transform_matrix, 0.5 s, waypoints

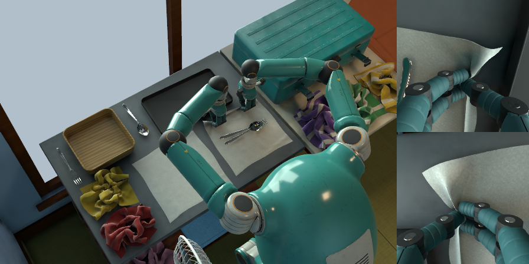R 543 -132 797, -2 1 -100, -100 -3 2, 0, tips 0 -7 145, 12 3 146, -12 3 146. L 540 11 797, -3 0 -100, 100 3 -3, 0, tips 0 6 145, 12 -2 147, -12 -3 147. Base. Camera -315 675 2466, 43 -29 -85, -53 -85 2
right matrix: 0.025 -0.999 -0.021 0.543 -1.000 -0.025 0.010 -0.132 -0.011 0.021 -1.000 0.797; gripper: 0.000; thumb: 0.000 -0.007 0.145; index: 0.012 0.003 0.146; middle: -0.012 0.003 0.146
left matrix: -0.027 0.999 -0.026 0.540 1.000 0.027 -0.002 0.011 -0.001 -0.026 -1.000 0.797; gripper: 0.000; thumb: 0.000 0.006 0.145; index: 0.012 -0.002 0.147; middle: -0.012 -0.003 0.147
base: 0.000 0.000 0.000

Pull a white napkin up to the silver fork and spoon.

right matrix: 0.024 -0.999 -0.028 0.537 -1.000 -0.025 0.005 -0.132 -0.005 0.028 -1.000 0.807; thumb: 0.000 0.017 0.130; index: 0.012 -0.017 0.135; middle: -0.012 -0.015 0.136
left matrix: -0.027 0.999 -0.022 0.535 1.000 0.027 0.007 0.012 0.007 -0.022 -1.000 0.808; thumb: 0.000 -0.019 0.130; index: 0.012 0.019 0.135; middle: -0.012 0.018 0.136
